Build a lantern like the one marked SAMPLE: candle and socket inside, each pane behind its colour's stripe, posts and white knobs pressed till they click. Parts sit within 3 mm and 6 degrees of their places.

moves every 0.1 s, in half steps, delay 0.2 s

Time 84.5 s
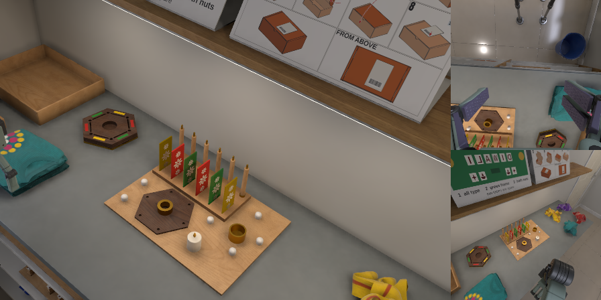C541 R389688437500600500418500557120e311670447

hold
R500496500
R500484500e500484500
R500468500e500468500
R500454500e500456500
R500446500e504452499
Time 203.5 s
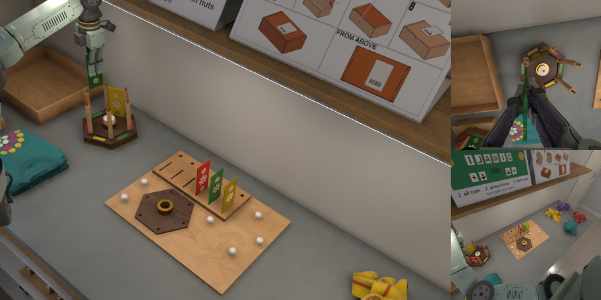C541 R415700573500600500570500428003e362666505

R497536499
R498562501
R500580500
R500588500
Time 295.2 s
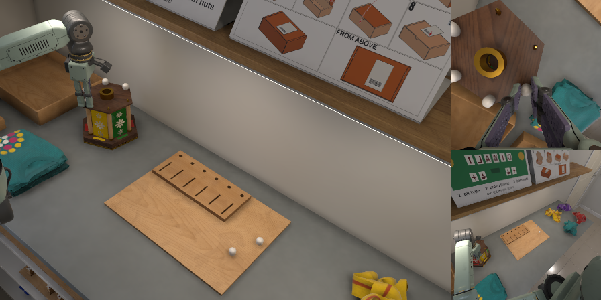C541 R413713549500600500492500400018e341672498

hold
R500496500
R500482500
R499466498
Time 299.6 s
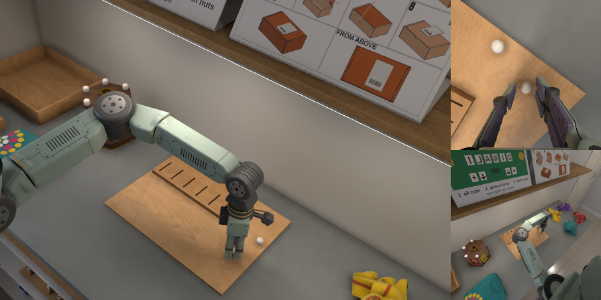C541 R528745440500600500492500400036e449676483

hold
R500500500502500499472
R500500500
hold
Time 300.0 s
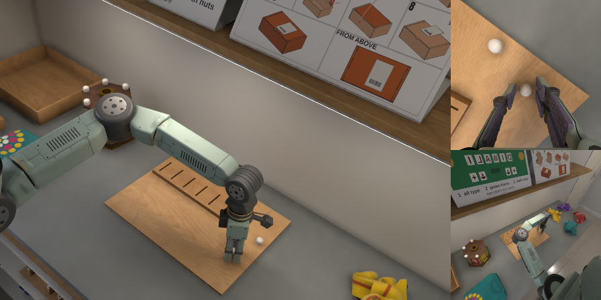C541 R528747440500600500492500400036e449677483

hold
hold
hold
hold
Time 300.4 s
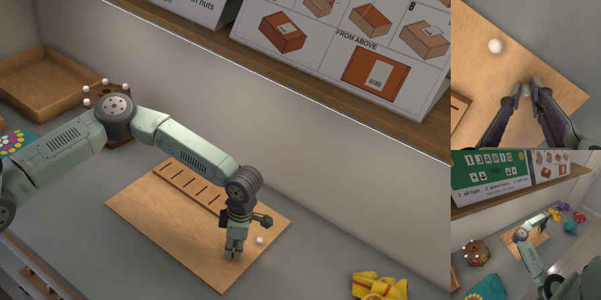C541 R528747440500600500492500400018e449677483

hold
R500496500
R498482501
R496464506
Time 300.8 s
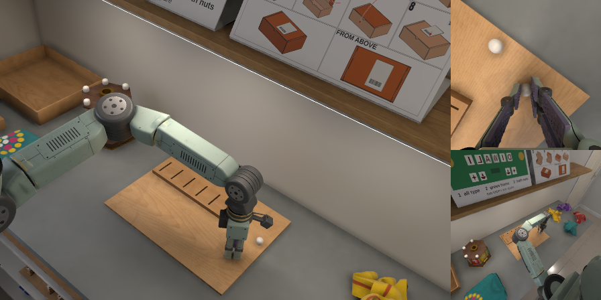C541 R528747440500600500492500400018e449677483

R486446520
R473438537
R456444562
R441458580
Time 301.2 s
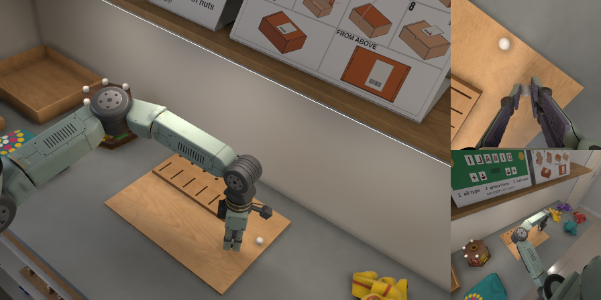C541 R526738443500600501492501400018e447673484

R437468590
R435474591
R433476594
R433476594
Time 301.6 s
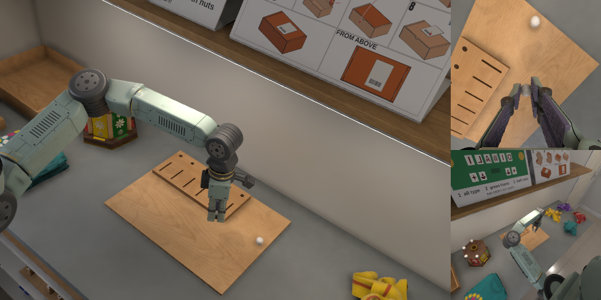C541 R514729459501600500492501400018e433667494

R435476591
R435474591
R433474594
R435474593
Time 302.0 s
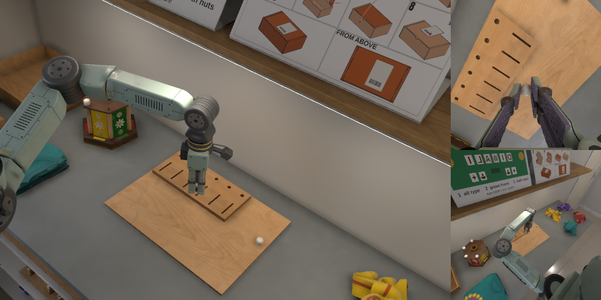C541 R500724479501600500492500400018e415665502

R435476591
R435474593
R435476591
R433474592
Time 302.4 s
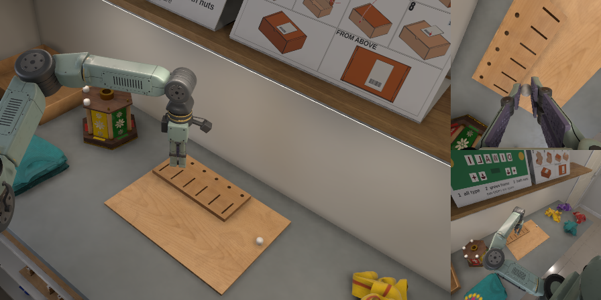C541 R486719498501600500492500400018e398664506

R433474592
R435476593
R435476593
R437476590
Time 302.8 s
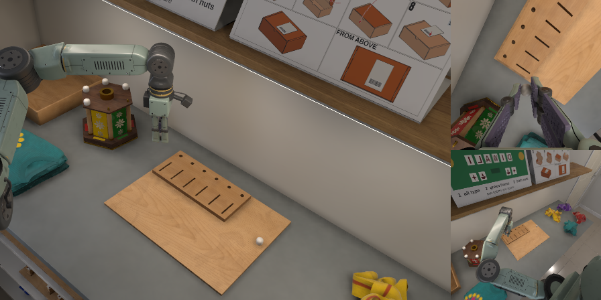C541 R472713517500600500492500400018e384664507

R435474591
R433474592
R435476591
R438478588
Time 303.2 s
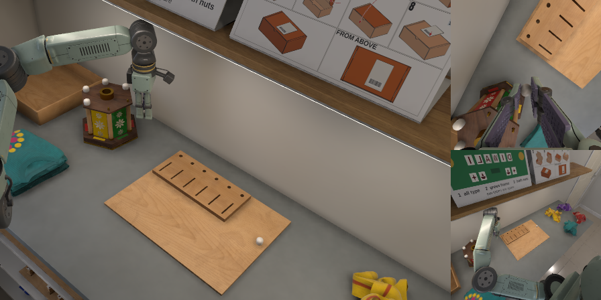C541 R458708537500600500492500400018e375664506

R446490574
R459504557
R478522533
R491530516
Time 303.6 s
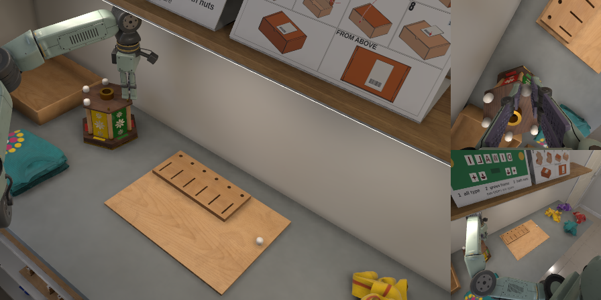C541 R445704554500600500492500400018e372664506

R498522505
hold
hold
R500500500
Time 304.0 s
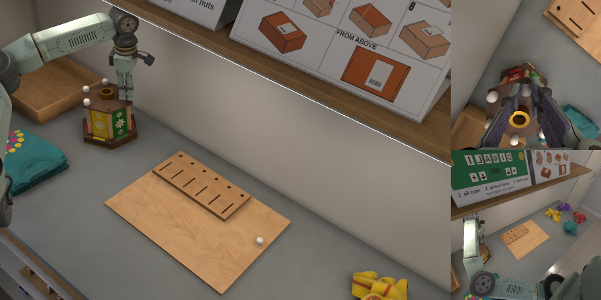C541 R443709557500600500492500400018e370667507

hold
R500502500
R500506500
R502510499
R500512500
R500512500
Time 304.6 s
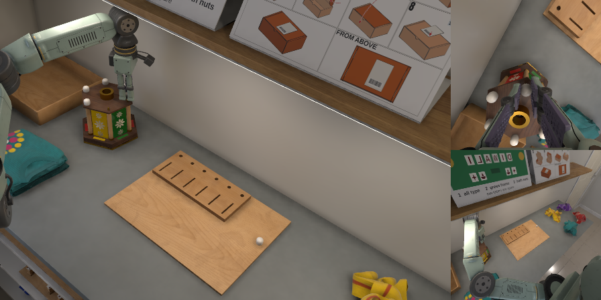C541 R443709557500600500492500400018e370667507

R500512500
R500514500
R500514500
R500516500
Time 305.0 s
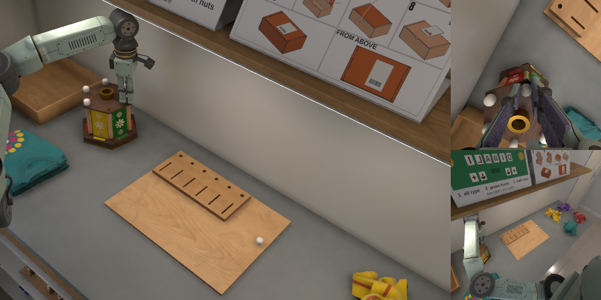C541 R443712557500600500492500400018e370668507

R500520500
hold
R503520501
hold
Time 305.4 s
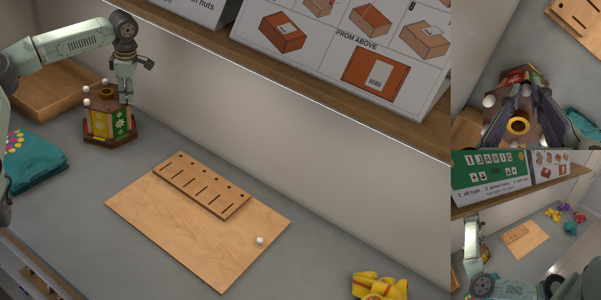C541 R443713557500600501492501400018e369669507

hold
R503510501
R503504501498500501512
R502502499
hold
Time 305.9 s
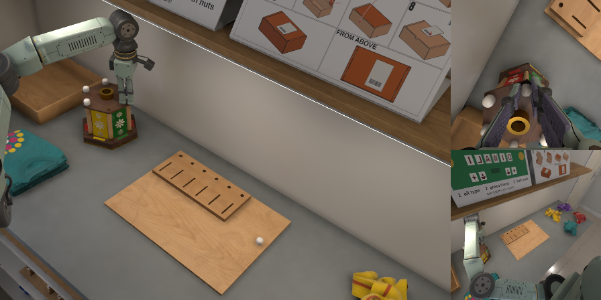C541 R443713557500600501492501400018e370669507

hold
hold
hold
R500500500
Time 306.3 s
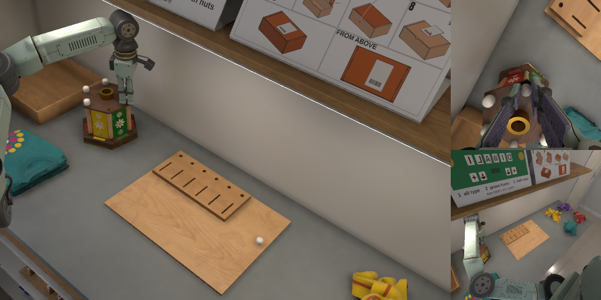C541 R443713557500600500492500400019e370668507

hold
R498496501
R501482502
R502464499
